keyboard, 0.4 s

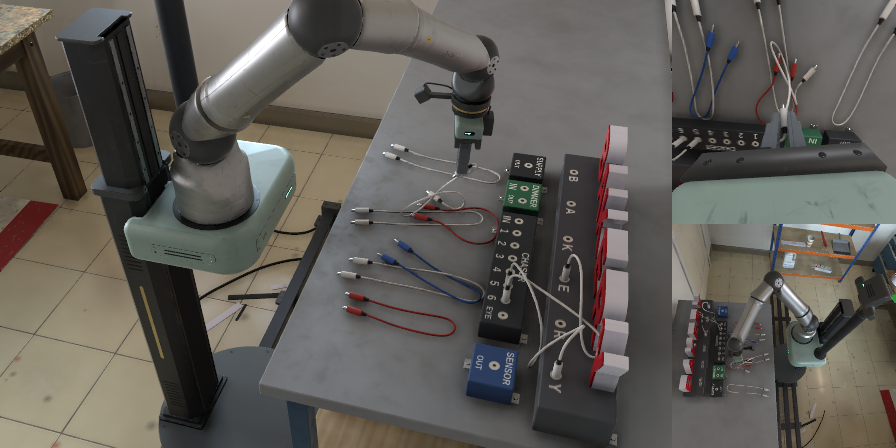R 212 809 1115, -3 100 0, 12 0 99, 10. Base. Camera 1764, -2 65 76, 100 4 0

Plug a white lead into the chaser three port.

> d6 r21 s54 k1 q6 l15 x10
